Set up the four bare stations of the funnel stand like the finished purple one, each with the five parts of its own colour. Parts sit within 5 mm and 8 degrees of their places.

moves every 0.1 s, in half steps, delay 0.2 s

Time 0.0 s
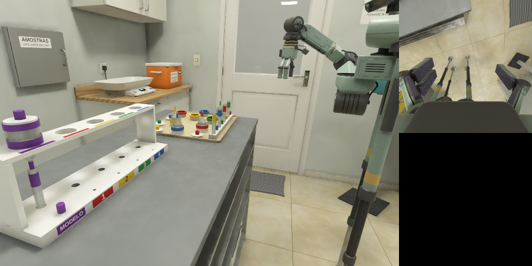C519 R613529550500600500560500580120e692511561

hold
B499502500
B497506500
B494512500
B490518500
B487524501
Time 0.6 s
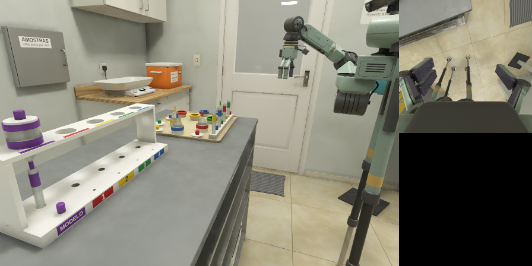C519 R612529549500600500560500580120e691511560

B485528501
B483533501
B480537500
B479540500
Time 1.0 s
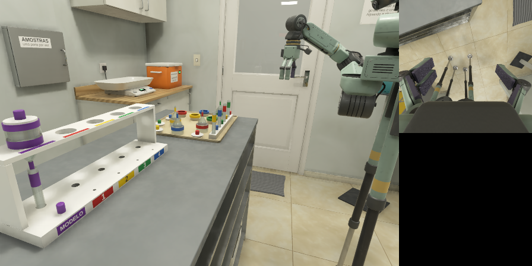C519 R610529537500600500560500580120e690511549

B477542501
B477543501
B477543501
B478542501
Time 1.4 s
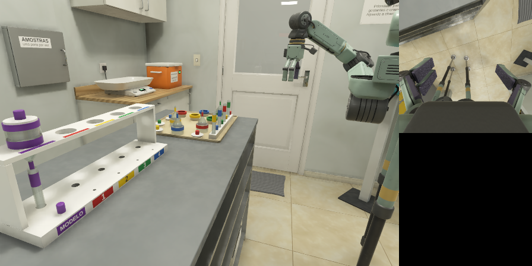C519 R607529518500600500560500580120e687511531

B478542501
B480539500
B481536500
B483531501
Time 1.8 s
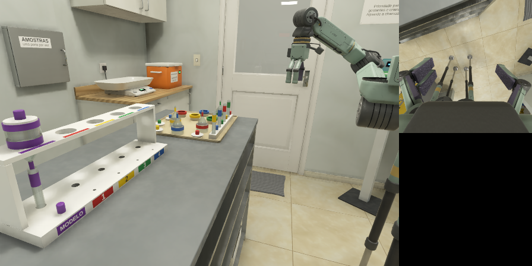C519 R604529498500600500559500580120e683511511

B485527501
B488522500
B492516500
B495510500
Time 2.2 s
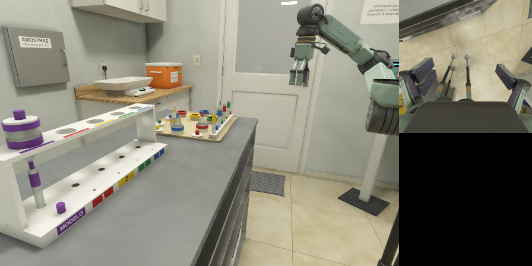C519 R602529483500600500559500580120e681511495

hold
hold
hold
hold
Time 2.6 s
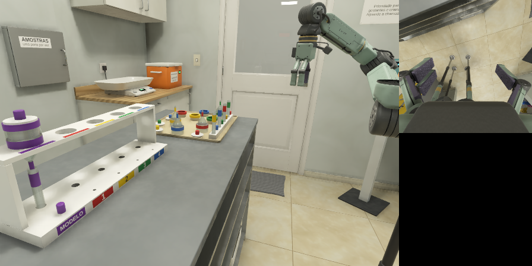C519 R601529479500600500559500580120e680511490

hold
R478512496505502507460e509480487
R455528492511504513460e507474485
R431538487516506522460e495484493
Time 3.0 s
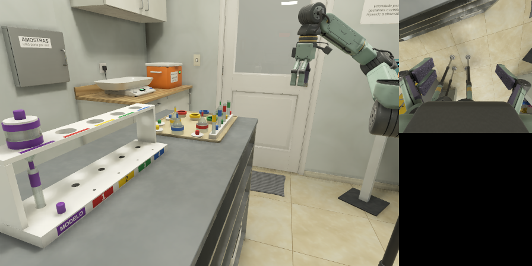C519 R601529479500600500560500580120e680511490

R419540484520508526460e479502510
R413538484521508528460e468510519
R413532484523508530460e464504517
R415530484523508530460e460504516
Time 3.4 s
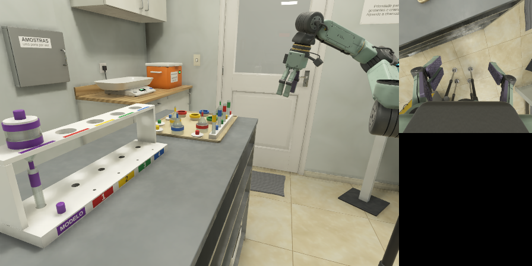C519 R587537477486598513564499577092e679507489

R417528484523506528464e452504518
R417528486523506528500e437518526
R417528488525508529500e429518525
R421530488523508528500e421522523
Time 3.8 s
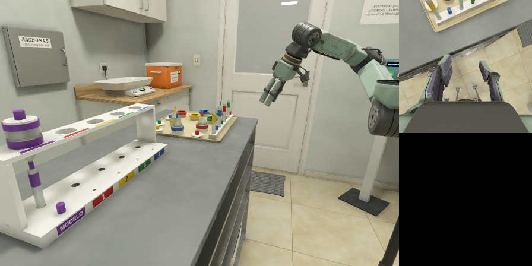C519 R569543474468590530568499574055e670508493

R419530490525508529500e418516518
R418532494526508527500e412510512
R418536496528508527500e405520511
R420538498528508527500e403520505
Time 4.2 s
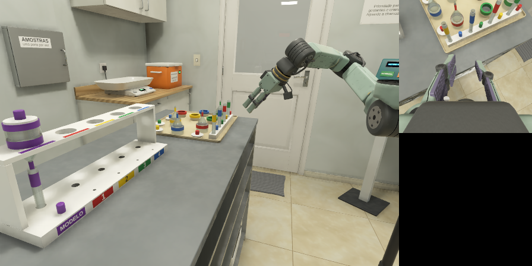C519 R553549472455576547572500569042e654511497

R420544500526506527500e406512495
R423548509526506525500e411508489
R428550515526508523500e411516487
R442544521522506518500
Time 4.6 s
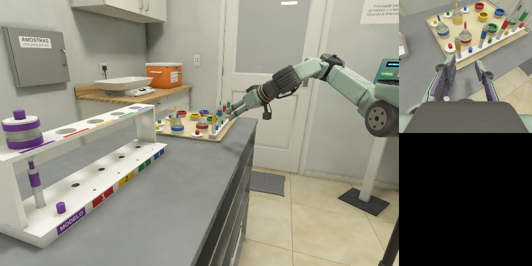C519 R536558472446557563576500565042e634514498

R462532520515504511500
R483516512507500507500
hold
hold
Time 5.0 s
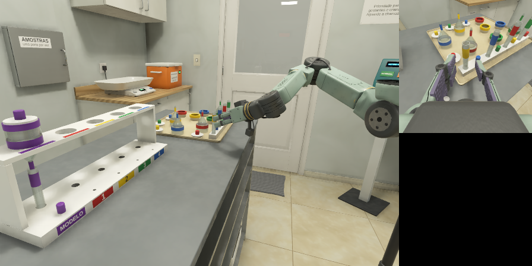C519 R525566477444541572579499561042e620517496

hold
R486506519
R472512538500502500500
R470514543
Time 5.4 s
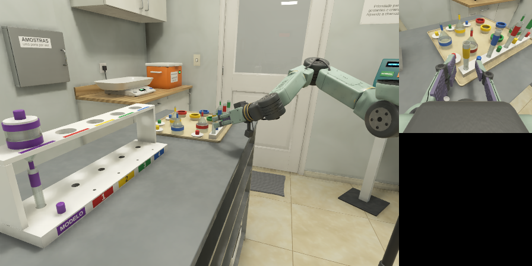C519 R525566477443541572578500562042e620517496

R472514536
R484508521
R493502507
hold
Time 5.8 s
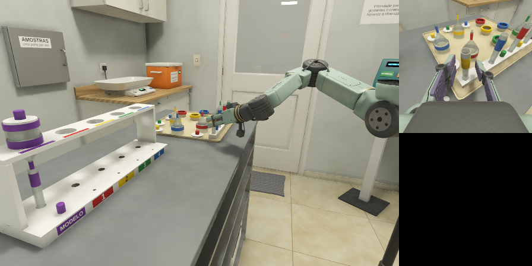C519 R519569485444541572579500561042e620519497

hold
R502500500498500500467
hold
R500500500
hold
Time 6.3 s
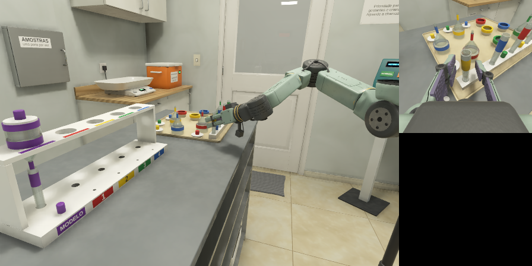C519 R519569485444541572579500561042e620519497

hold
hold
hold
hold
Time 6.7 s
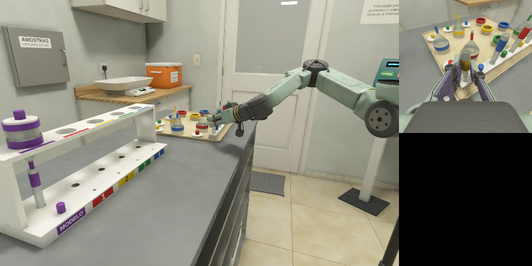C519 R519569485444541572579500561017e620519497

R500496500
R500480500
R500460498
R495448491500496500500e509480495
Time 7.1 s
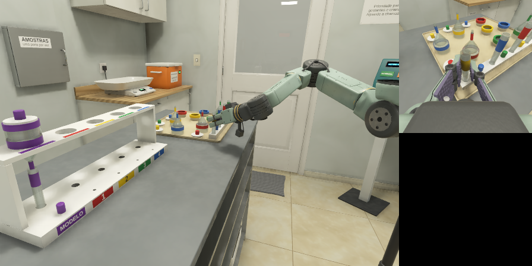C519 R519569485444541572579500561016e620519497

R486444481502494502500
R470450457502490500500
R452456433500486500500
R441466420500484500500
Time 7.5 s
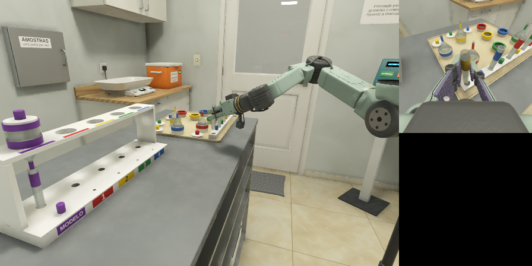C519 R518559484442541571578500563016e622515496

R436474416500484500500
R432480413500482500500e431502467
R430484411500480500500
R432488413500480502500
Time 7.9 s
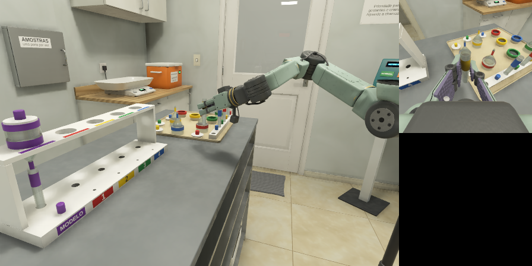C519 R506552468435541564571500571016e610511490

R432490411500480502500
R430496409500480500500
R432500411500480500500e442514460
R432502409500478500500
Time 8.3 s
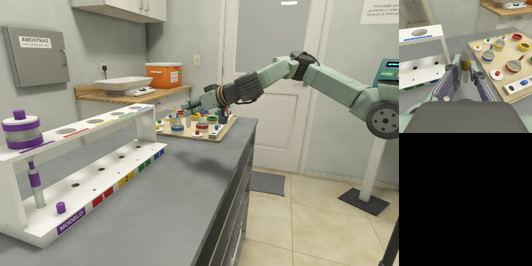C519 R491549450427541555560500580016e596512482

R434506409500478500500
R434510411500480502500
R434516409500480502500
R436522412500480500500
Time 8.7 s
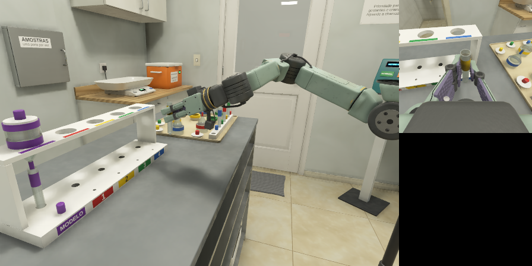C519 R477549431420541544548500588016e584514473

R436528416500480500500e452534451
R432534417500480502500
R429540425500482502500
R421538440500482500500
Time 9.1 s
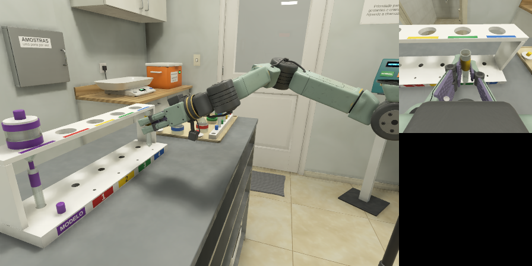C519 R463553412415541533536500593016e573519461

R417534460500484500500
R417524484500486500500
R425514503500490502500
R439506512
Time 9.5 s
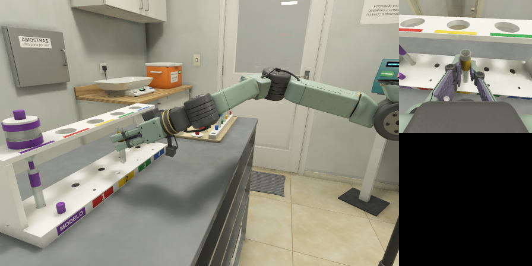C519 R447561399412541523525500597016e564527449

R455504512
R475502508
R491500507
hold
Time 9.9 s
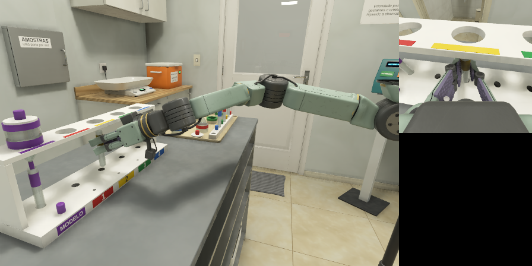C519 R434563400410540519520500598016e561531442

hold
R500500500
hold
R500502500
R500506502498500498500
R500514502
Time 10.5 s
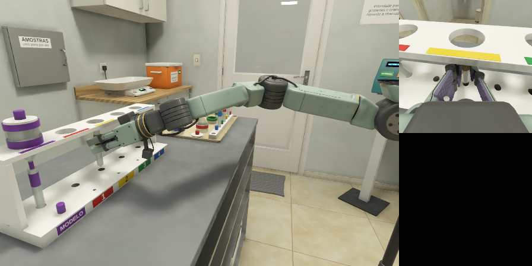C519 R433563400410540519520500598016e561531442

R500520502
R500526500
R500528500
R500520500
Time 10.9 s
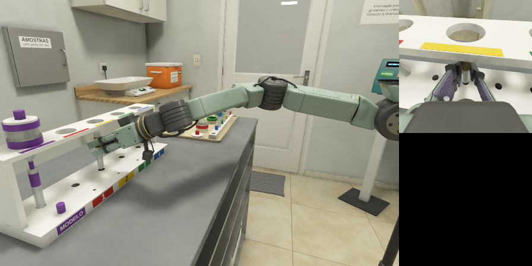C519 R433565401411541518520501598016e561532442

R500510500
hold
hold
R500500500500500500526
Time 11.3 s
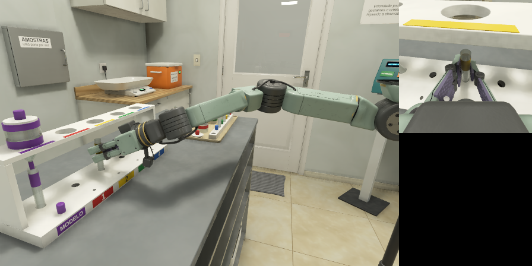C519 R433569401411541518520501598016e560534442

hold
hold
hold
hold
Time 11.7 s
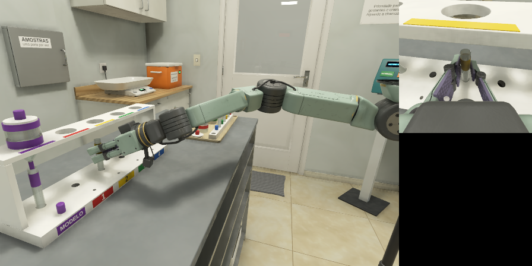C519 R433569401411541518520501598023e560534442

hold
R504498498
R522498496
R545494494
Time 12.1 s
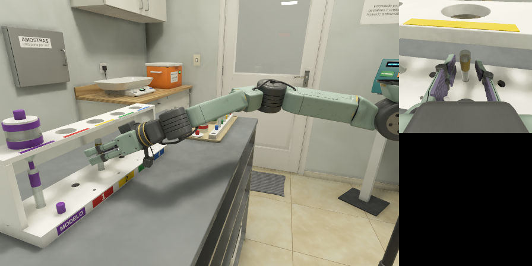C519 R433569401411541518520501598042e560534442

R566492500500502500500
R577492511
R585492532500504500500e538480570
R589490553500506498500e545482577
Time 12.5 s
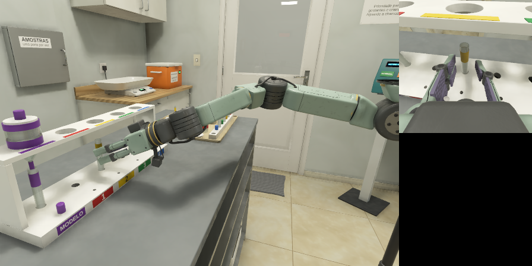C519 R441568400411541519521501598042e563532448

R590490567500506498500e553478579
R587488573500506500500
R585488574500506500500
R583490576500506500500
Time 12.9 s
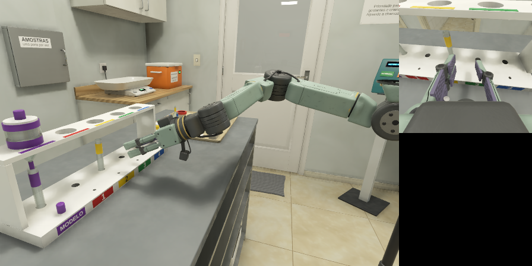C519 R460566409411541521524500597042e572527464

R579490576500508498500
R579490578500508498500
R579488580500508500500
R581490582500508500500
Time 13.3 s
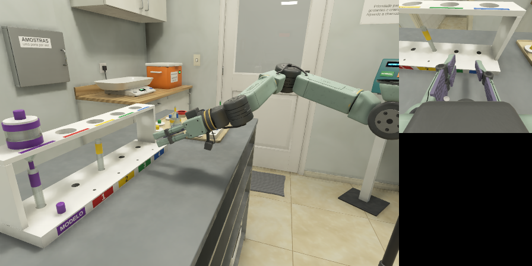C519 R477564424412541525527500596042e586522479

R579492580500506500500
R577490582500506500500e598492548
R576492584500508500500e600494542
R576492586500508498500e607494536
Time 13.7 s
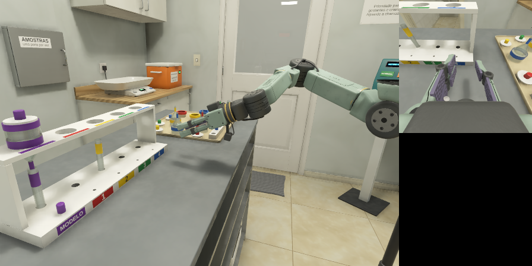C519 R494562440413541529532500595042e605518490

R576494586500506498500e614492529
R574494585500506500500
R574496587500506500500
R572496589500508500500
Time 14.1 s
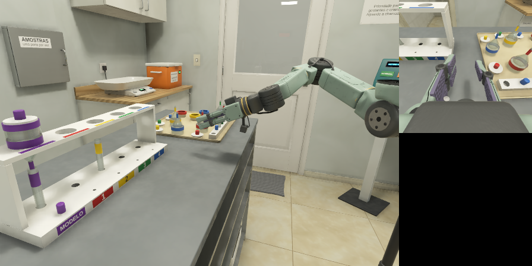C519 R510560458415541533536500593042e627517498

R568498589
R564502588500506500500
R563508594500506500500
R557512594500506500500
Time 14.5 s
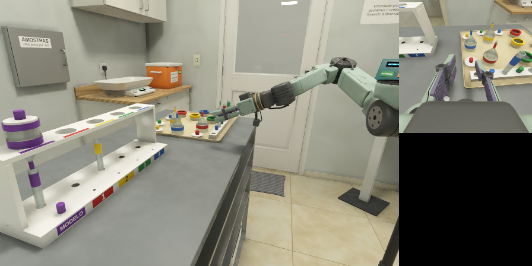C519 R525559476416541536540500592042e652517500

R543518593500506500500
R524524581
R504526559502504500500
R490524537
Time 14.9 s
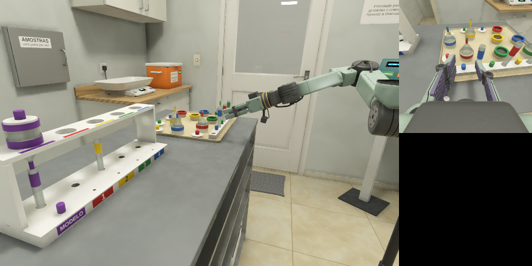C519 R537562495418541540544500590042e672520496

R489514515
R495506506
hold
hold
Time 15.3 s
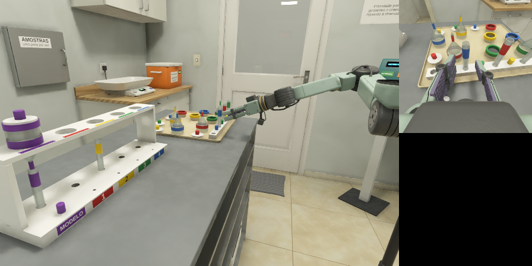C519 R536566504418540541545500589042e673524497

R479504510
R460510518498500500500
R452514524
R460514520
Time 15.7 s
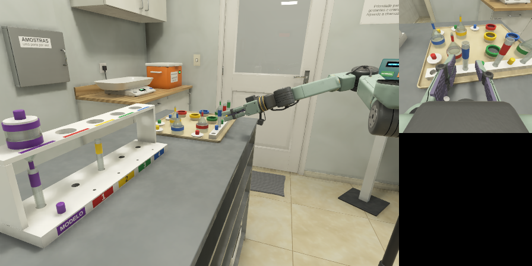C519 R535566505418540541545500589042e672524498

R477506512
R492502503
hold
hold
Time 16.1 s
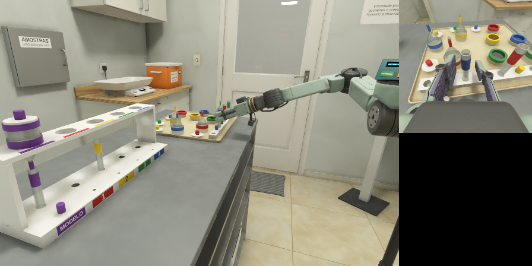C519 R527569509418541541545501589042e664527500

hold
hold
hold
hold
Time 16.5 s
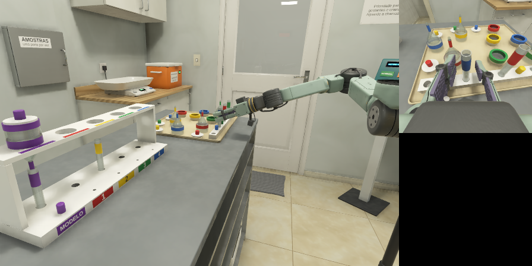C519 R527569509418541541545500589042e664527500

R500500500500500500467
hold
hold
hold
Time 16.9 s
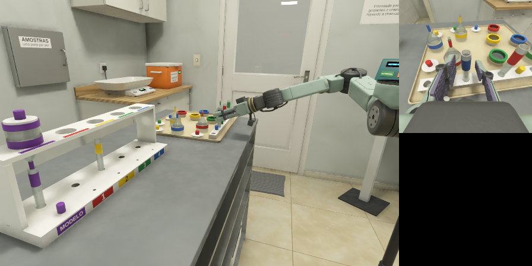C519 R527569509418541541545500589042e664527500

hold
hold
hold
hold
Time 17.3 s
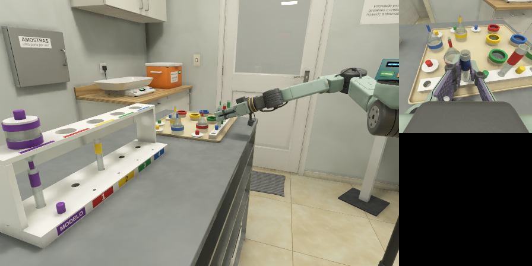C519 R527569509418541541545500589017e664527500

R500498500
R500480500
R500458500
R495444493
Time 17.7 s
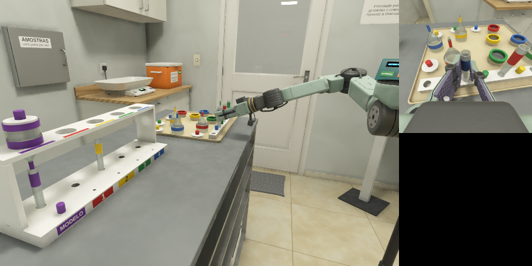C519 R527569509418541541545500589016e664527500

R488440483500498500500e493472493
R468446457500494500500e472482499
R452454433500494500500e449480503
R440468414502492500500
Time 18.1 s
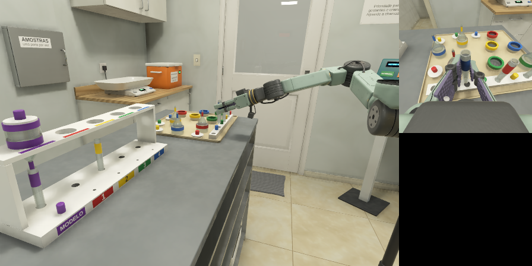C519 R526559507418541541545500589016e664519499

R436482408500492500500
R436490408500492500500
R435494407500492500500
R433500407500490500500
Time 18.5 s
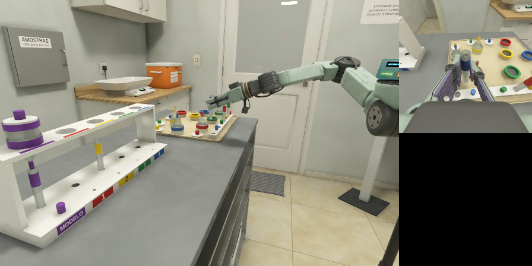C519 R514552491416541536540500592016e650516499

R432506409500490500500
R428510409500490502500
R426514413500492502500
R423518418500492500500
